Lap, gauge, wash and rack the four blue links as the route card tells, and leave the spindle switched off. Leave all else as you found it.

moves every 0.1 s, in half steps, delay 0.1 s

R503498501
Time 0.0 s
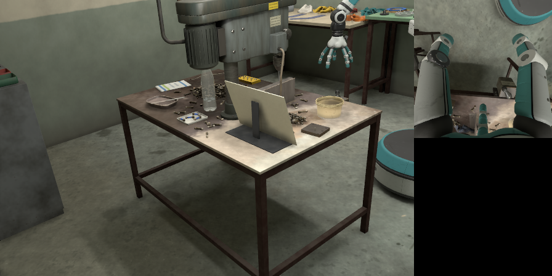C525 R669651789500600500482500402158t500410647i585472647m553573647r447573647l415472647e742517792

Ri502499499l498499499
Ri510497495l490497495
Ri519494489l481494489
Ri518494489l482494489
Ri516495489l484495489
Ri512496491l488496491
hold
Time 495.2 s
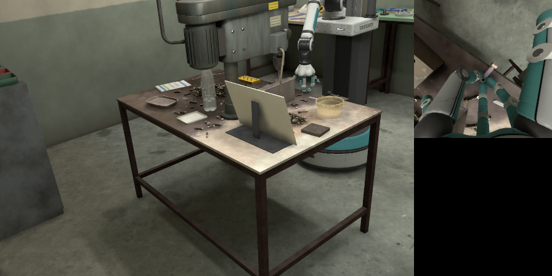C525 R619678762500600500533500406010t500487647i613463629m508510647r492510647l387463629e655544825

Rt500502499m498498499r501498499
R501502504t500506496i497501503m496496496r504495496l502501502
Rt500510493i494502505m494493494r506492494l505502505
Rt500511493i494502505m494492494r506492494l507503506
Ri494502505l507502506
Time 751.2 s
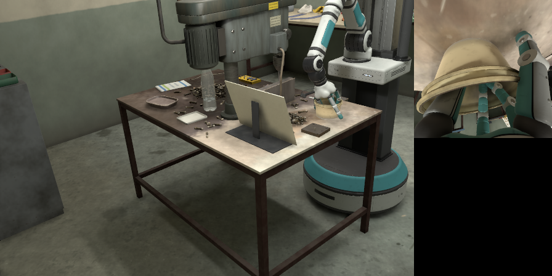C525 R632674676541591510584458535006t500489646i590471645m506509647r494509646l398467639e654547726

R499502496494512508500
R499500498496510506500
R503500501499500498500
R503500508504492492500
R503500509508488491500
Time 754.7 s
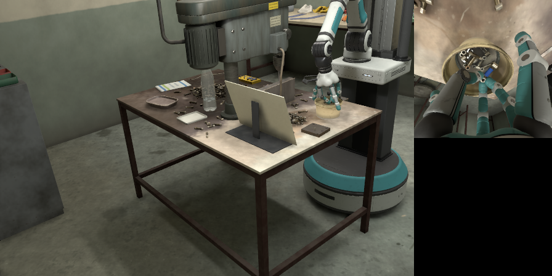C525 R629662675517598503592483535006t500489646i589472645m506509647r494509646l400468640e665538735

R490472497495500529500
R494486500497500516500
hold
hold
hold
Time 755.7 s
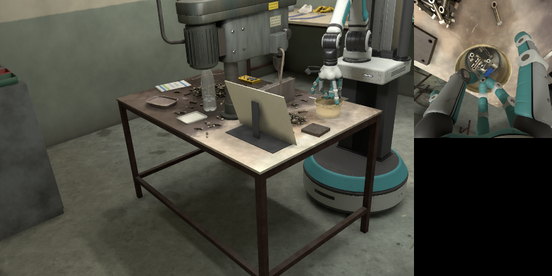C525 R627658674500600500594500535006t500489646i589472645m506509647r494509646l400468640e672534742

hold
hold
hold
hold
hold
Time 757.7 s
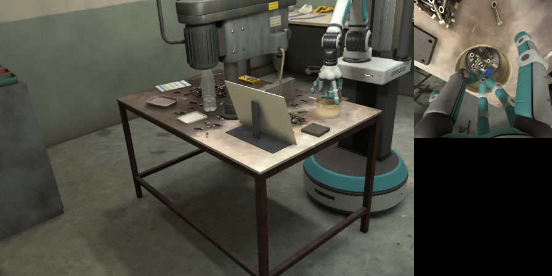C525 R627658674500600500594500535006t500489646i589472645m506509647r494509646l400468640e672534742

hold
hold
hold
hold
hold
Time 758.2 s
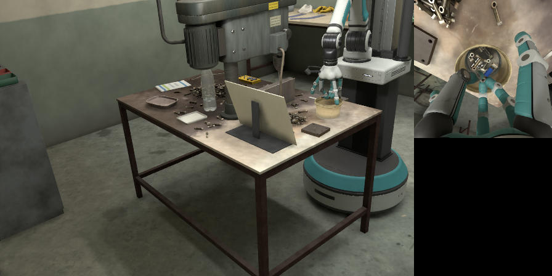C525 R627658674500600500594500535006t500489646i589472645m506509647r494509646l400468640e672534742

R500492513498508501500
R501486529498518501500
R502476550500532500500
R502468569500544500500
R501464589500550500500
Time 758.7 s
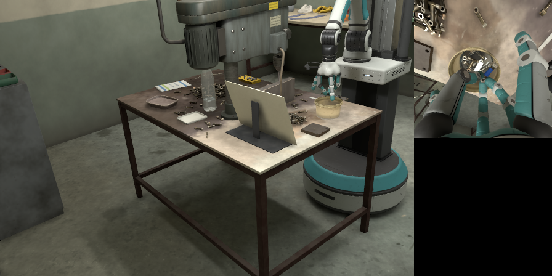C525 R627654682500600499599500517006t500489646i589472645m506509647r494509646l400468640e675532747

R499464602500548500500
R497470609500536500500
R494478612502524499500
R492486615502512499500
R491492615502504499500
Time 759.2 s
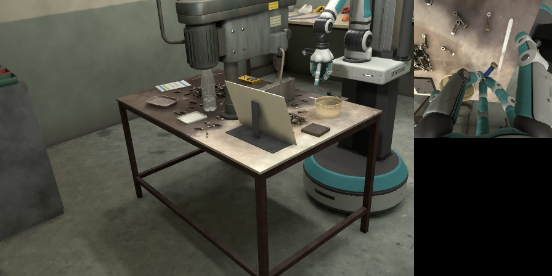C525 R626646710500600499598500482006t500489646i589472645m506509647r494509646l400468640e688528766

R488494614500502500500
R484494615
R480496615502500499500
R475500612502502499500
R470504610
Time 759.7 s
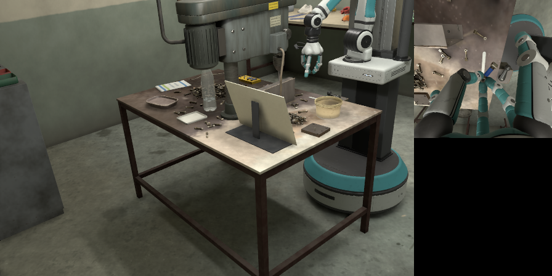C525 R622645741500600497598499480006t500489646i589472645m506509647r494509646l400468640e703529773

R465506609502502499500
R458508607502504499500
R451510605503508501500
R443510600503516501500
R437512595502524499500
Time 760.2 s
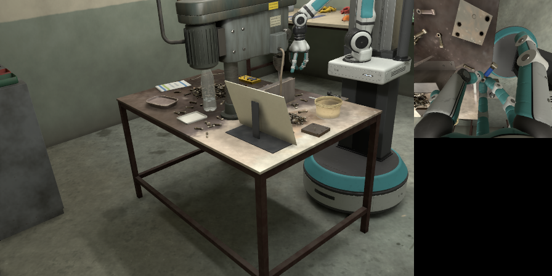C525 R611647770500600497596499473006t500489646i589472645m506509647r494509646l400468640e697529767

R429514590502530499500
R422516588504534501500
R421516586504538501500
R421516584503538501500
R421516584503538501500
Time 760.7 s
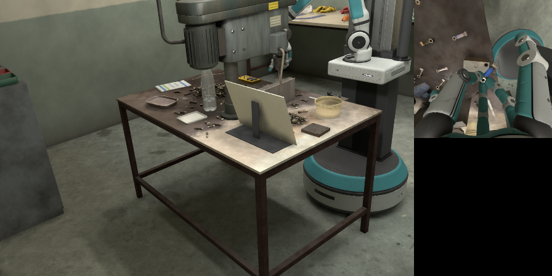C525 R594651792500600498585499447006t500489646i589472645m506509647r494509646l400468640e674530772

R421518584502538499500
R420518582502536499500
R417520579503534501500
R416522575503530501500
R414522571503528501500
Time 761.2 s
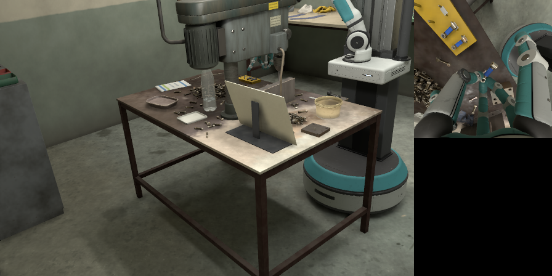C525 R572655814500600499561499421006t500489646i589472645m506509647r494509646l400468640e651538783

R413522568503526501500
R414524565501524502500
R424522557501522502500
R436516549503518501500
R455510534503512501500
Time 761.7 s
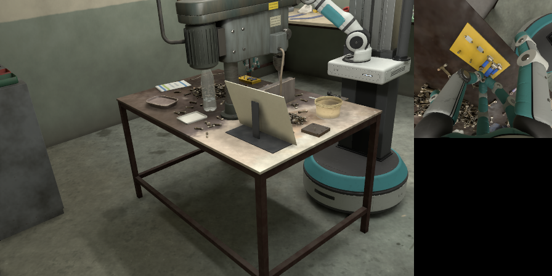C525 R548662833500600499540499408006t500489646i589472645m506509647r494509646l400468640e632555794

R473506520501508502500
R488502508
R499498503
hold
hold
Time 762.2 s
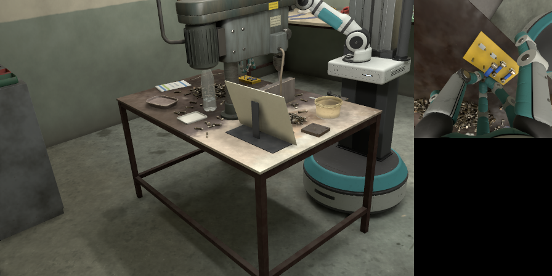C525 R541664838500600500534500406006t500489646i589472645m506509647r494509646l400468640e626563798

hold
hold
R503498497
hold
R503498497
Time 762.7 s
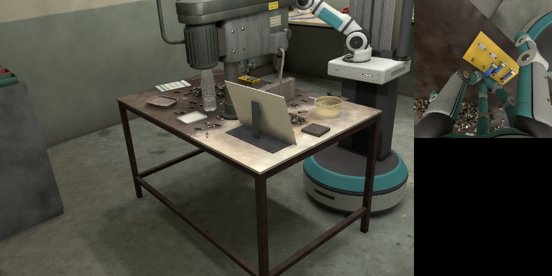C525 R541664838500600500534500406006t500489646i589472645m506509647r494509646l400468640e627562797

hold
hold
hold
hold
hold
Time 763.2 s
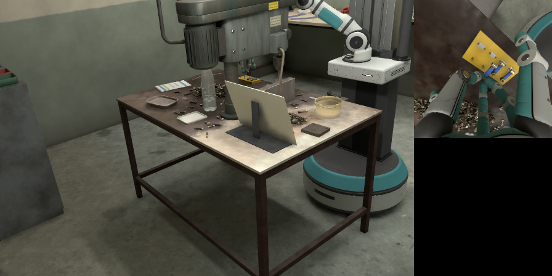C525 R541664837500600500534500406006t500489646i589472645m506509647r494509646l400468640e627562797

hold
hold
hold
hold
hold
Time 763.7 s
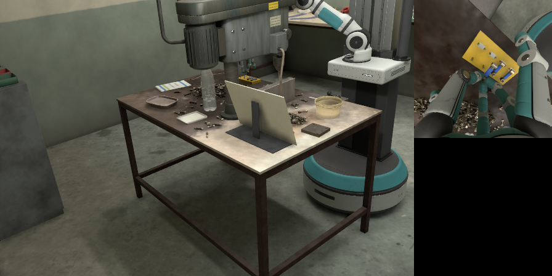C525 R541664837500600500534500406006t500489646i589472645m506509647r494509646l400468640e627562797

hold
hold
hold
hold
hold
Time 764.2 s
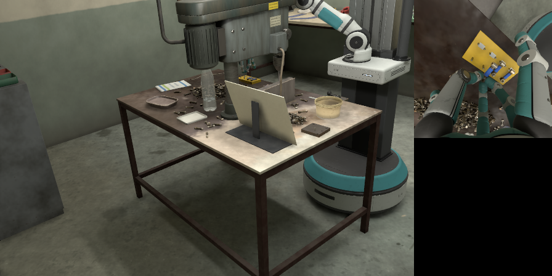C525 R541664837500600500534500406006t500489646i589472645m506509647r494509646l400468640e627562797

hold
hold
hold
hold
hold
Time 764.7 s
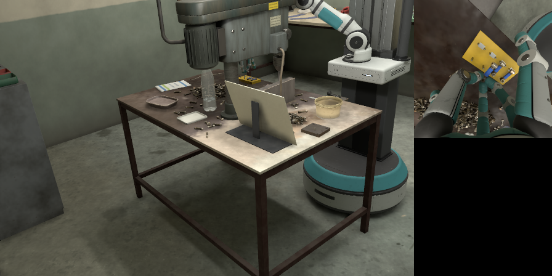C525 R541664837500600500534500406006t500489646i589472645m506509647r494509646l400468640e627562797

hold
hold
hold
hold
hold
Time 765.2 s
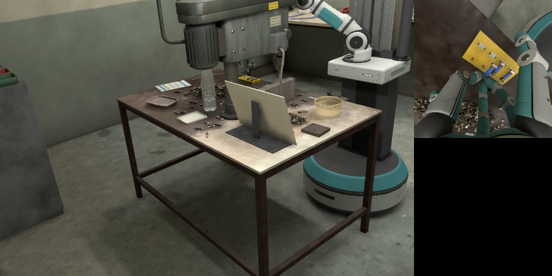C525 R541664837500600500534500406006t500489646i589472645m506509647r494509646l400468640e627562797

hold
hold
hold
hold
hold
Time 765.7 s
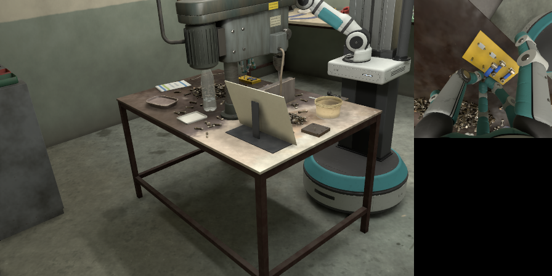C525 R541664837500600500534500406006t500489646i589472645m506509647r494509646l400468640e627562797

hold
hold
hold
hold
hold
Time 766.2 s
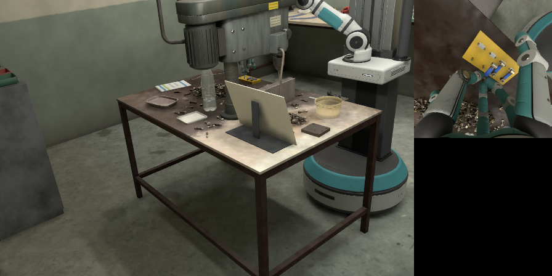C525 R541664837500600500534500406006t500489646i589472645m506509647r494509646l400468640e627562797

hold
hold
hold
hold
hold
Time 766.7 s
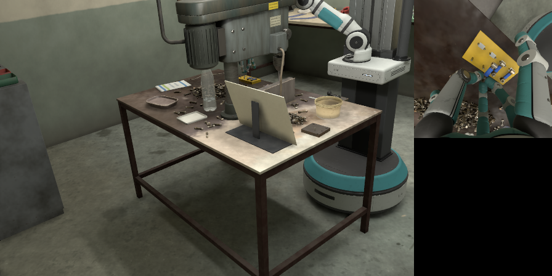C525 R541664837500600500534500406006t500489646i589472645m506509647r494509646l400468640e627562797

hold
hold
hold
hold
hold
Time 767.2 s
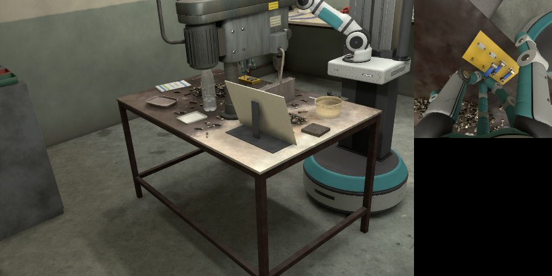C525 R541664837500600500534500406006t500489646i589472645m506509647r494509646l400468640e627562797

hold
R502500499501500497500
R503510501504502492500
R501522504506502487500
R502528506508502487500
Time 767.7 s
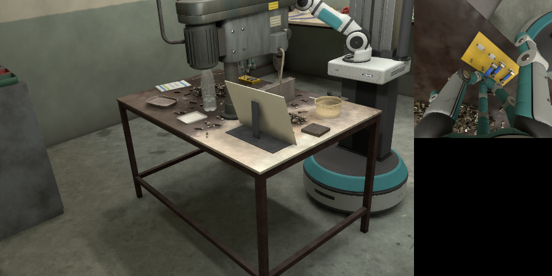C525 R542666838504600502533500406006t500489646i589472645m506509647r494509646l400468640e625564797

R503532503507502489500
R503526501
R502520499
R503518501499500504500
R503516501498500507500
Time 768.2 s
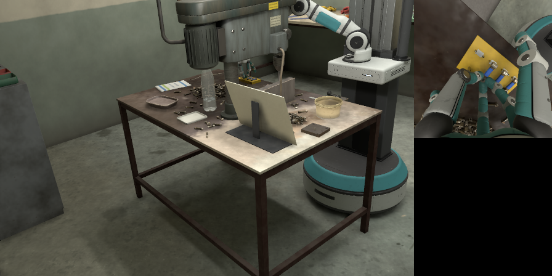C525 R542674839510599505532502405006t500489646i589472645m506509647r494509646l400468640e621570798

R503508501498500507500
R504508499497500503500
R502508499498500501500
hold
hold
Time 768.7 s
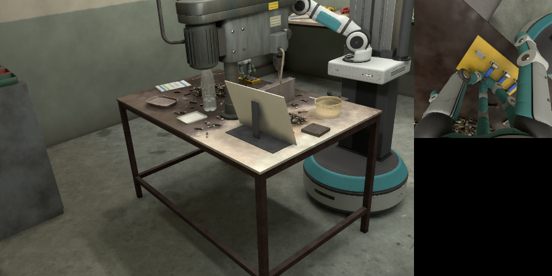C525 R542675839506600503532501405006t500489646i589472645m507509646r494509646l400468640e622569798

hold
hold
Rt500507496m496495496r503495497
Rt500501499m499499499r501499499
Rt500499500m500501500r500501500
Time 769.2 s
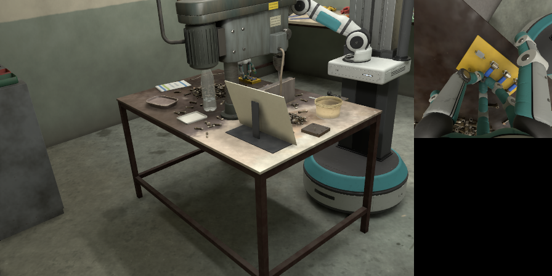C525 R542675839506600503532501405006t500489646i589472645m507509646r494509646l400468640e622569798

Rm500501500r499501500
Rt500499500m501501500
Rt500498500m501502500r499501500
Rt500494501m503504501r497504501
Rt500492501i511496494m504506501r495506501l495498496
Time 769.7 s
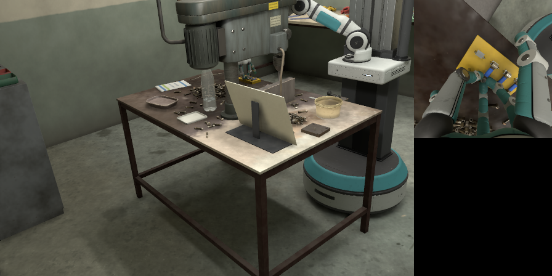C525 R542675839506600504532501405008t500488645i589472645m508510646r494510645l400468640e622569798

Rt500491502i515495491m504507502r493507502l494498495
Rt500491502i514495491m504508502r493508503l494498495
Rt500492503i512496491m504507503r493508504l493498494
Ri511496491l492497493
Rt500498501m501501501r497503502l494498495
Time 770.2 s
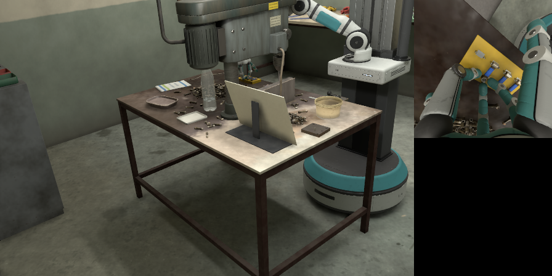C525 R542675839506600504532501405019t500482645i604466636m510514645r491513644l393465634e622569798

Rt500503499i502499498m498497499r500499500l500500499
Rt500508497i495502504m496494497r503495498l504501504
Rt500510495i494502505m495493496r504494497l506502505
Ri494502505l506502505
Rt500501499i494502505m498499499r501499500l506502505
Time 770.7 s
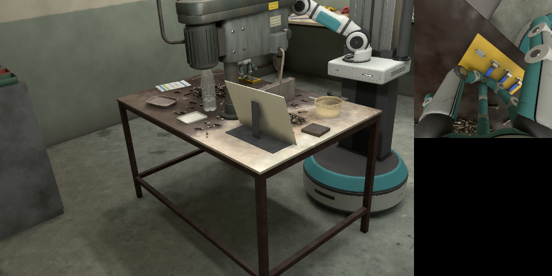C525 R542675839506600503532501405009t500488643i607465634m508510644r493510643l392465634e622569798

Rt500498502i494502504m500501501r498503502l506502505
Ri494502504l506502504
Ri493502504
Ri494502504r499501501l501500501
Rt500497502i496501502m500501501r499502502l502501501
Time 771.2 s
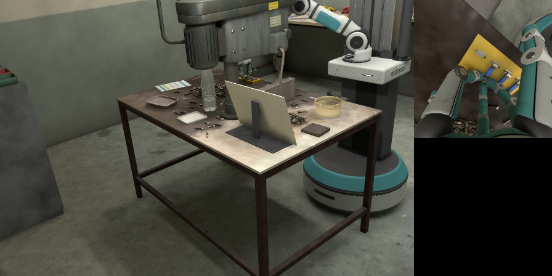C525 R542675839506600503532501405010t500487644i599468640m508511644r493510643l401468640e622569799

Ri501499499m501502501r498502502l501500500
Rt500496502i505498497m501502502r498503502l497499497
Ri508497495
Ri508498495m501502502l493498496
Ri507498495m501503502l494498496
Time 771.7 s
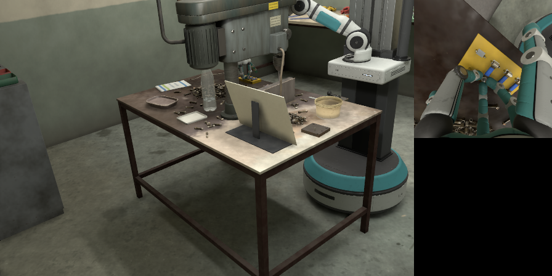C525 R542675839506600503532501405011t500486644i600467639m509511645r492511644l399467638e622569798

Rt500497502i505498496r498503502l496499497
Ri504499497r497503502l496499496
Ri503499497l495498495
Ri503499498
Rl494498495
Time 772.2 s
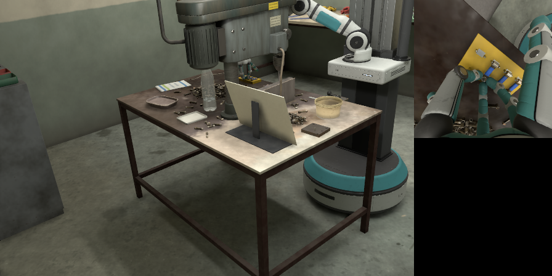C525 R542675839506600503532501405012t500486645i608465634m509511645r492511644l395466636e622569798

Ri502500499
Ri501500499
Rl497499497
Ri501499498
hold
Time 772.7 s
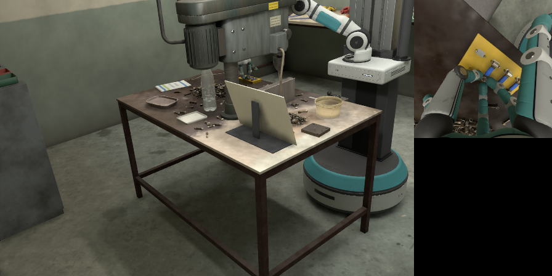C525 R542675839506600503532501405012t500486645i609465633m509511645r492512644l390464632e622569798

hold
R501504497
hold
hold
hold
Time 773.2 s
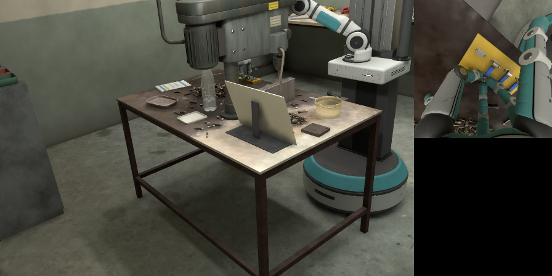C525 R542675839506600503532501405012t500486645i607465634m509511645r492512644l391464633e622569798

hold
hold
hold
hold
hold
